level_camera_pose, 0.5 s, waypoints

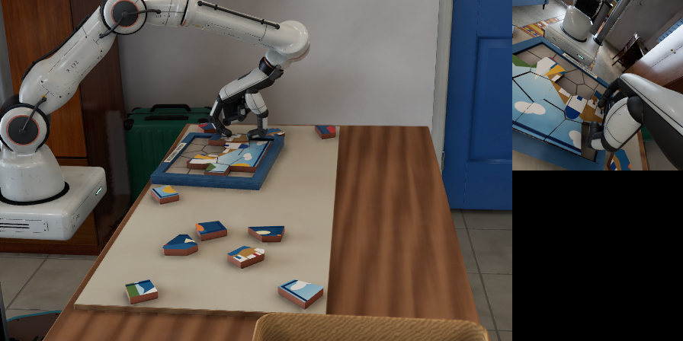R -63 655 1880, -2 100 2, -97 -2 26, 25, tips 24 34 156, 24 96 157, 9 64 89, -14 61 79, -31 59 72. Base. Camera 697, -1 37 93, 100 3 0
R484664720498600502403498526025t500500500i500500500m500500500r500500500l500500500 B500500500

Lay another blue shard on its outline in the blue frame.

R484664720498600502403498526029t500497500i500503500l501500500
